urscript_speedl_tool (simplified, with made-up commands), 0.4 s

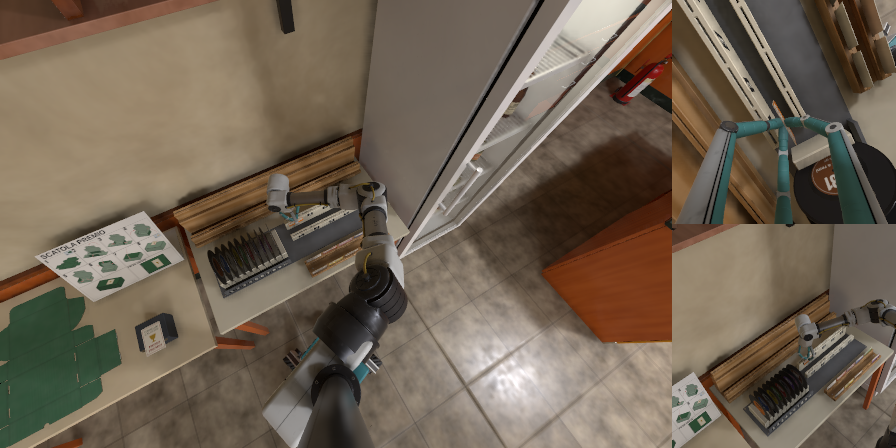R -196 1153 568, 9 100 -1, -51 3 -86, 0, tips 0 -6 198, 6 3 199, -5 1 199. Base. Head -49 64. Camera 1269, 0 90 43, 100 0 0

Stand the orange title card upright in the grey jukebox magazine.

speedl(in_tool([-0.025, -0.013, 0.002, 0.01, 0.02, -0.02]), a=5)
rq_move(251)
set_thumb([0.000, 0.000, 0.000])
set_index([0.000, 0.000, 0.000])
set_middle([0.000, 0.000, 0.000])
set_base([0.000, 0.000, 0.000])
set_head([0.00, 0.00])
